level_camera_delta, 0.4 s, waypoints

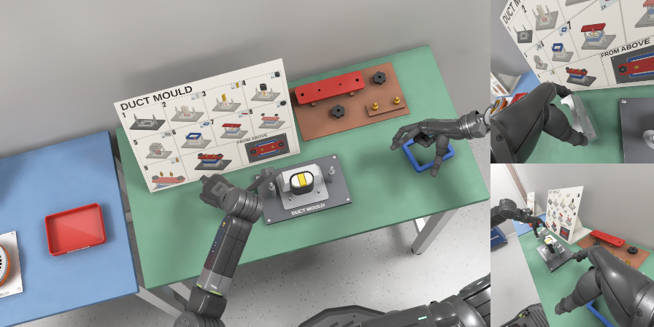R 269 1501 541, -49 67 -56, -76 0 65, 96, tips 15 -11 123, 24 103 125, 6 105 125, -10 40 66, -22 39 60. L -205 1583 484, -1 100 1, 73 1 -68, 87, tips 14 4 125, 23 -99 126, 6 -97 125, -10 -41 61, -21 -40 55. Base. Camera 1641, -9 94 34, 100 10 0

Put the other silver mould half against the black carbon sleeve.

R500500500t500499500i500502500m500499500r500500499l500500500 L500473500500500500485t500479502i500509502m500515500r499499498l500499499
